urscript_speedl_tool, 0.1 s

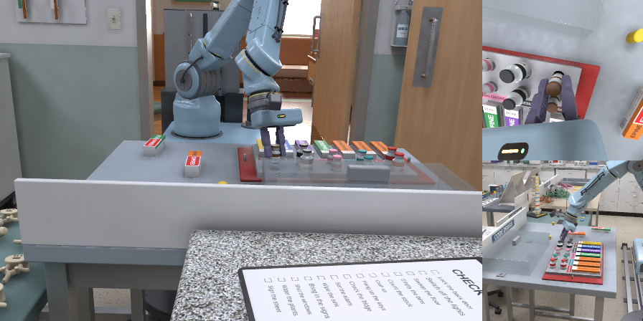R 69 269 929, 15 91 -38, -92 0 -38, 20. Base. Camera 1189, 1 30 95, 100 -3 0

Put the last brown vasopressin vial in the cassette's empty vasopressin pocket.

speedl(in_tool([-0.003, -0.009, 0.012, 0.00, 0.00, 0.00]), a=5)
rq_move(190)
set_base([0.000, 0.000, 0.00])
